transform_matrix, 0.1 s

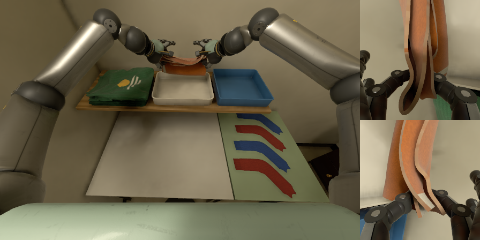R 759 -115 1345, 72 31 -62, 57 24 79, 5, tips 0 -10 144, 23 77 145, 0 12 147, -23 78 145. L 763 73 1343, 70 -34 -63, -56 28 -78, 7, tips 0 12 144, 23 -77 145, 0 -12 145, -23 -78 145. Base. Head 0 53. Camera 132 -1 1661, 60 0 -80, 0 -100 0
right matrix: -0.396 0.568 0.722 0.759 0.918 0.244 0.311 -0.115 0.000 0.786 -0.618 1.345; gripper: 0.005; thumb: 0.000 -0.010 0.144; index: 0.023 0.077 0.145; middle: 0.000 0.012 0.147; ring: -0.023 0.078 0.145
left matrix: -0.441 -0.559 0.702 0.763 -0.898 0.281 -0.340 0.073 -0.007 -0.780 -0.625 1.343; gripper: 0.007; thumb: 0.000 0.012 0.144; index: 0.023 -0.077 0.145; middle: 0.000 -0.012 0.145; ring: -0.023 -0.078 0.145
base: 0.000 0.000 0.000
head: 0.000 0.918

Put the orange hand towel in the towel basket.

right matrix: -0.376 0.624 0.685 0.773 0.927 0.252 0.279 -0.115 0.002 0.740 -0.673 1.331; gripper: 0.000; thumb: 0.000 0.020 0.124; middle: 0.000 -0.036 0.110
left matrix: -0.422 -0.619 0.663 0.776 -0.907 0.288 -0.308 0.074 -0.001 -0.731 -0.683 1.329; gripper: 0.000; thumb: 0.000 -0.019 0.125; middle: 0.000 0.032 0.114; ring: -0.023 -0.077 0.146
head: -0.003 0.918
